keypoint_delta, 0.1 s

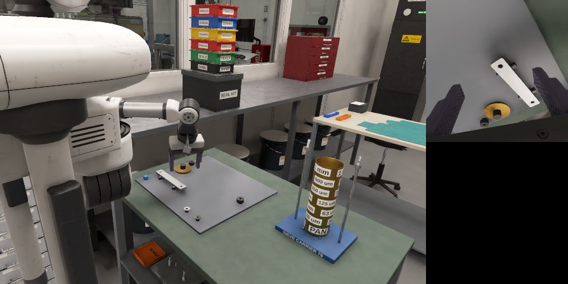R -83 459 916, -8 97 24, -95 0 -31, 84. Base. Camera 1440, 1 37 93, 100 -4 0

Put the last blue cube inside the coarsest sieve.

R461514534484500512496500483
